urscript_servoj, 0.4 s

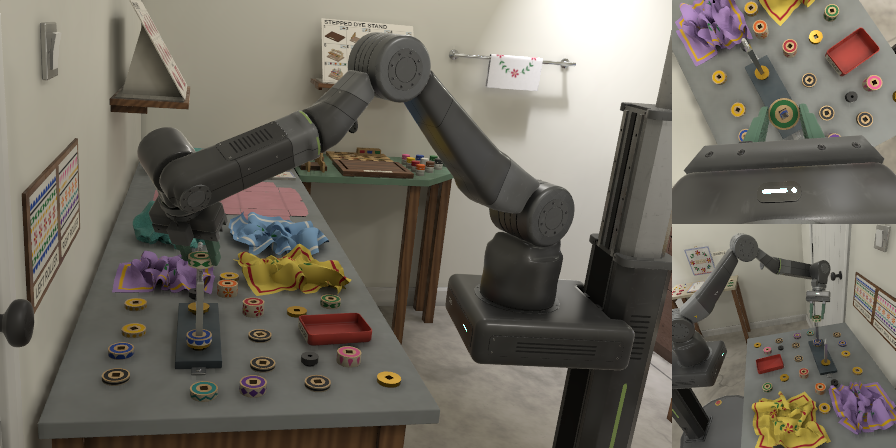R joints -25 61 50 -24 92 -44, 668 115 192, -16 -52 -84, -96 29 0, 43. Torso joints 482. Base. Camera 530 1231 592, -8 -96 -28, -100 6 8
servoj([-0.4311, 1.0655, 0.8778, -0.4164, 1.6001, -0.7754])
rq_move(156)
set_torso([0.482])
set_base([0.000, 0.000, 0.0000])

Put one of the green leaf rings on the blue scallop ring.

servoj([-0.4331, 1.0897, 0.8888, -0.4156, 1.5688, -0.7597])
rq_move(179)
set_base([0.000, 0.000, 0.0002])
